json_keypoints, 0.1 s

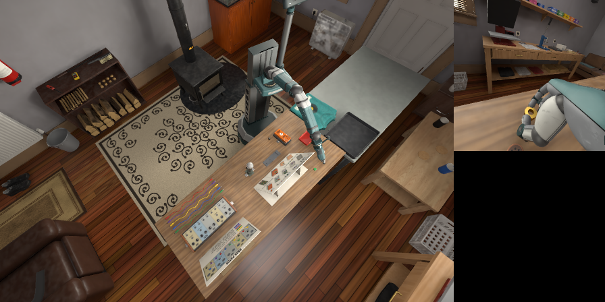R 861 50 28, 25 40 -88, 86 -50 2, 10, tips 18 30 106, 18 64 108, 6 45 63. Base. Camera 1134 -807 1551, -41 12 -90, 42 90 -7
{"arm": {"points": [831.2, 2.2, 133.6, 848.7, 57.4, 27.5, 874.2, 42.5, 28.1], "thumb": [17.8, 29.6, 106.2], "index": [17.6, 63.6, 108.2], "middle": [6.2, 44.8, 63.0]}, "base": [0.0, 0.0, 0.000]}

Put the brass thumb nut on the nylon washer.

{"arm": {"points": [784.7, -19.7, 154.4, 808.5, 32.0, 48.3, 825.5, 21.5, 48.8], "thumb": [17.8, 31.5, 104.7], "index": [18.0, 58.5, 106.2], "middle": [6.3, 44.8, 63.0]}}
